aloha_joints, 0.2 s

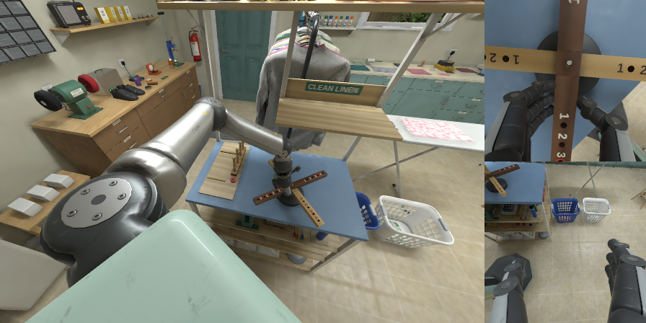R joints 72 134 -85 118 -38 31 146, 308 -574 1181, 63 27 -73, 49 -86 11, 126, tips 0 -75 145, 23 74 147, 0 74 147, -23 74 147. L joints 86 36 -118 86 -49 -9 -155, 603 215 922, 22 -7 -97, -42 -91 -3, 28, tips 0 24 145, 23 -22 146, 0 -22 146, -23 -22 147. Torso joints 886. Base. Head 42 46. Camera 114 52 1615, 52 47 -72, 67 -74 0
[1.505, 0.627, -2.053, 1.509, -0.847, -0.150, -2.702, 0.22, 0.000, 0.024, 0.145, 0.023, -0.022, 0.146, 0.000, -0.022, 0.146, -0.023, -0.022, 0.147, 1.250, 2.346, -1.487, 2.058, -0.661, 0.535, 2.547, 1.00, 0.000, -0.075, 0.145, 0.023, 0.074, 0.147, 0.000, 0.074, 0.147, -0.023, 0.074, 0.147, 0.886, 0.000, 0.000, 0.000, 0.733, 0.799]

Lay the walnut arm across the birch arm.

[1.504, 0.632, -2.056, 1.515, -0.839, -0.151, -2.715, 0.10, 0.000, -0.005, 0.132, 0.023, -0.004, 0.141, 0.000, -0.003, 0.139, -0.023, -0.005, 0.141, 1.250, 2.348, -1.487, 2.058, -0.661, 0.536, 2.546, 1.00, 0.000, -0.075, 0.145, 0.023, 0.074, 0.147, 0.000, 0.074, 0.147, -0.023, 0.074, 0.147, 0.886, 0.000, 0.000, 0.000, 0.732, 0.800]
